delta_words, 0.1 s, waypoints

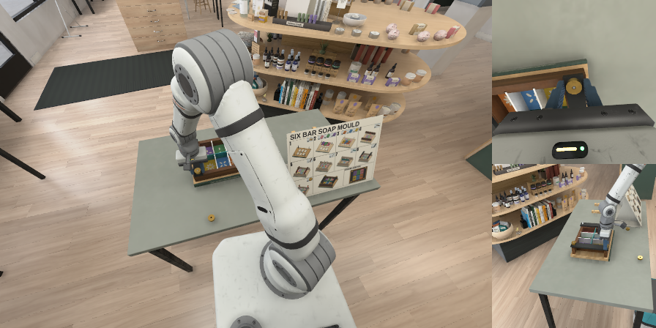R -208 651 451, 0 100 0, -98 0 -21, 34. Base. Camera 1563, 0 80 60, 100 0 0

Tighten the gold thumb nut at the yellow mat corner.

R near 1 cw 7 close 18 B500500500
